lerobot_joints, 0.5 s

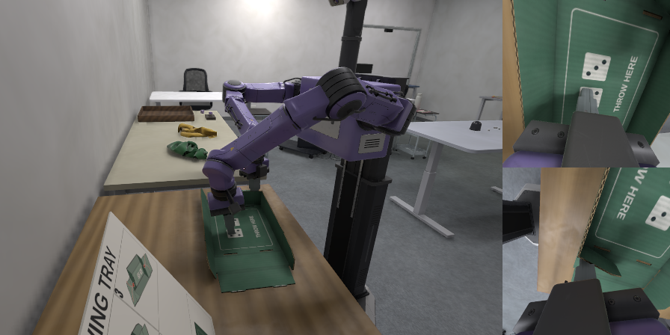R joints 91 17 74 103 65 88 134, 391 18 39, -5 1 -100, 96 29 -4, 0. L joints 111 18 34 79 -23 -67 -55, 532 162 16, -18 -8 -98, -96 23 16, 0. Torso joints 706. Base. Camera 789 846 495, -39 -85 -36, -91 40 4
{"right_j1.pos": 91.1, "right_j2.pos": 16.7, "right_j3.pos": 73.6, "right_j4.pos": 103.4, "right_j5.pos": 64.6, "right_j6.pos": 87.7, "right_j7.pos": 133.5, "right_grip.pos": 0, "left_j1.pos": 110.6, "left_j2.pos": 18.4, "left_j3.pos": 34.1, "left_j4.pos": 78.8, "left_j5.pos": -22.9, "left_j6.pos": -66.9, "left_j7.pos": -54.8, "left_grip.pos": 0, "t1.pos": 706.3, "forward.pos": 0.0, "left.pos": 0.0, "turn_left.pos": 0.0}

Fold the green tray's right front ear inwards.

{"right_j1.pos": 93.2, "right_j2.pos": 16.6, "right_j3.pos": 71.8, "right_j4.pos": 97.5, "right_j5.pos": 66.0, "right_j6.pos": 86.3, "right_j7.pos": 116.1, "right_grip.pos": 0, "left_j1.pos": 108.8, "left_j2.pos": 18.3, "left_j3.pos": 34.2, "left_j4.pos": 77.6, "left_j5.pos": -22.7, "left_j6.pos": -66.8, "left_j7.pos": -55.5, "left_grip.pos": 0, "t1.pos": 705.4, "forward.pos": 0.1, "left.pos": 0.0, "turn_left.pos": 0.0}
